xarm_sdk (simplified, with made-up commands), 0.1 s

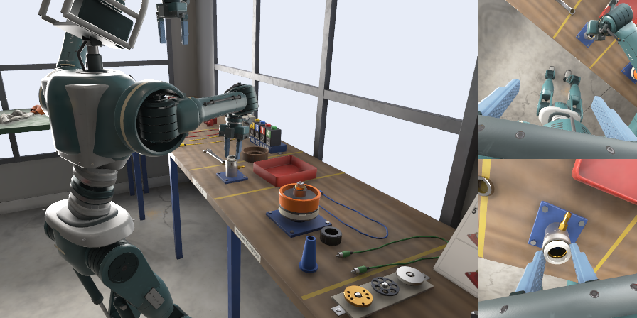R 540 -26 96, -13 -3 -99, 19 -98 0, 39. L 397 124 530, 0 0 -100, 0 -100 0, 110. Base. Camera -443 -896 568, 71 61 -35, 65 -76 0
right.set_servo_cartesian([540.3, -25.8, 96.4, 179.8, 7.9, 10.9])
right.set_gripper_position(302)
left.set_servo_cartesian([397.2, 124.1, 530.4, 179.9, 0.0, 0.1])
left.set_gripper_position(850)
base.move(0.0, 0.0, 0.0)

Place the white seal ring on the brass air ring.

right.set_servo_cartesian([540.8, -25.7, 93.3, 180.1, 10.4, 11.0])
right.set_gripper_position(273)
left.set_servo_cartesian([397.4, 124.4, 530.3, 179.9, 0.0, 0.1])
base.move(0.0, -0.2, 0.0)
